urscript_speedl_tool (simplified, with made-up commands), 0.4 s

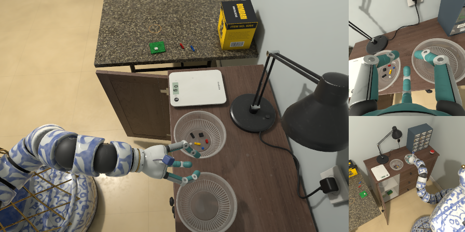R 32 632 198, 89 46 7, -28 65 -71, 39, tips 0 -28 147, 24 14 147, -24 14 146. Camera 1148, -3 87 49, 100 3 0

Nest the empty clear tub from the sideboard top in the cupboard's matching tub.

speedl(in_tool([-0.014, 0.016, 0.011, 0.00, 0.00, 0.00]), a=5)
rq_move(183)
set_thumb([0.000, 0.000, 0.000])
set_index([0.000, 0.000, 0.000])
set_middle([0.000, 0.000, 0.000])
